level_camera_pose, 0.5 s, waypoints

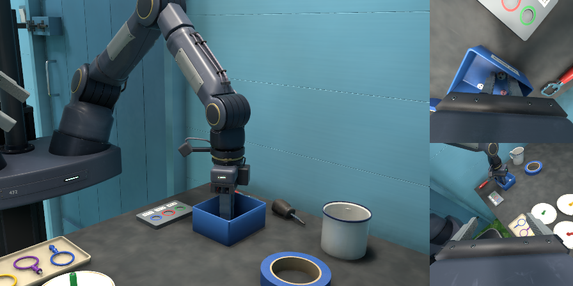R -333 132 682, 68 67 30, 21 21 -96, 110. L 29 383 802, 1 100 0, 22 0 98, 27. Camera 402, 0 27 96, 100 -1 0
R417533421568567530521521404110 L507596451501600500522500598027

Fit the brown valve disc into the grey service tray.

L507596450501600500522500598024
